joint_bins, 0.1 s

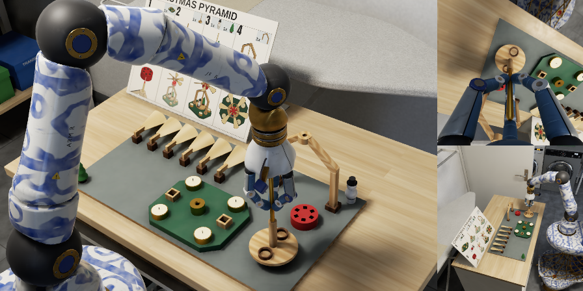R joints 12 17 -25 112 9 53 -116, 395 -225 154, -1 0 -100, 27 96 0, 3, tips 0 -10 146, 9 5 146, -7 4 146. Torso joints 502. Base. Camera -375 -594 959, 67 41 -61, 47 -88 -8

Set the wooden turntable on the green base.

128 128 128 128 128 128 128 0 128 128 128 128 128 128 128 128 128 128 128 128 128
